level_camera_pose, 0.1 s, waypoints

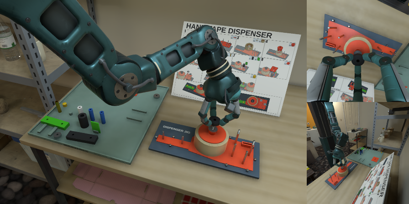R 179 489 519, 0 100 0, -86 0 50, 27, tips 0 -22 152, 19 11 152, -18 11 152. Base. Camera 614, -1 63 78, 100 1 0
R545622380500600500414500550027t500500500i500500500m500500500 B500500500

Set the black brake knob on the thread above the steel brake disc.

R545623380500600500414500550013t500512495i485490492m515492493 B500500499
